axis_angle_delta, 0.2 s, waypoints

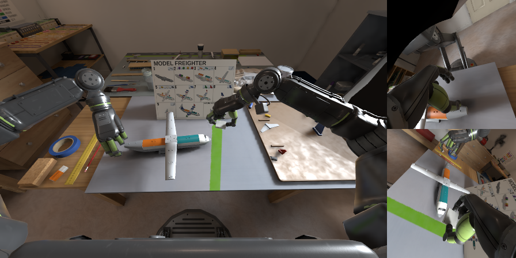R 452 -110 148, -1 -1 -100, 20 98 -1, 22, tips 17 21 107, 17 71 108, 6 45 63, -10 42 56, -22 42 51. L 364 285 135, -1 1 -100, 90 43 0, 55, tips 15 -11 124, 23 -82 125, 6 -82 125, -10 -41 66, -22 -39 60. Base. Head 0 49. Camera 100 0 535, 65 0 -76, 0 -100 0

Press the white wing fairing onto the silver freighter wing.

right position: -0.4 6.3 0.1; rotation: -0.01 0.01 1.00 5.5; gripper: 0.7; thumb: 0.1 0.6 -0.2; index: 0.1 -0.7 -0.2; middle: 0.0 -0.1 0.0; ring: 0.0 -0.1 0.1; little: 0.0 0.0 0.0
left position: 0.0 0.0 0.1; rotation: 0.90 0.40 -0.16 0.2; gripper: 5.7; thumb: 0.0 0.1 0.0; index: 0.0 0.0 0.0; middle: 0.0 -0.1 0.0; ring: 0.0 0.0 0.0; little: 0.1 0.0 -0.1
base: 0.0 0.0 0.0
